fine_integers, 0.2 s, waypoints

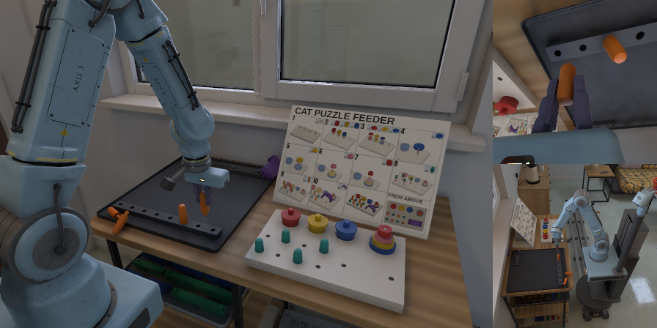R 405 -68 108, 0 -1 -100, 0 100 -1, 18. Base. Camera -156 -474 532, 81 39 -44, 42 -91 -3
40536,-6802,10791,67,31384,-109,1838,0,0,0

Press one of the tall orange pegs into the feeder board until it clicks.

41067,-11267,11912,75,31396,-107,34,0,-14,0
